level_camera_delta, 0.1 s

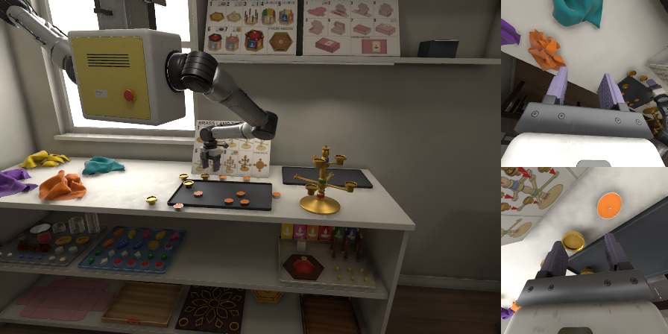R -194 499 1343, 0 100 -1, 83 -1 -56, 62. L -737 188 1406, 0 100 0, 95 0 31, 52. Base. Camera 570, 0 35 94, 100 -1 0

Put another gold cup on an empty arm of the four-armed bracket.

R476514508500500500500 L500500500500500500500
